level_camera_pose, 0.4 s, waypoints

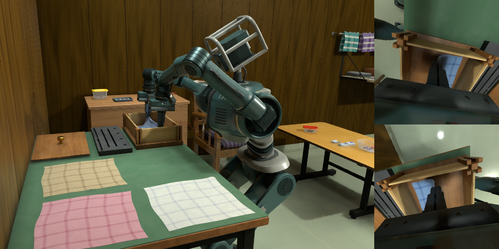R -196 374 1549, -6 100 -3, 93 7 36, 2. L -114 375 1349, -7 100 -2, -93 -7 -37, 2. Base. Camera 458, 0 26 97, 100 -2 0
R451593637494600497593507536002 L472594587493600498407493463002 B500500500

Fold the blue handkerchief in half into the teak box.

R455598639491600496593510536000 L475598589491600496407490463000
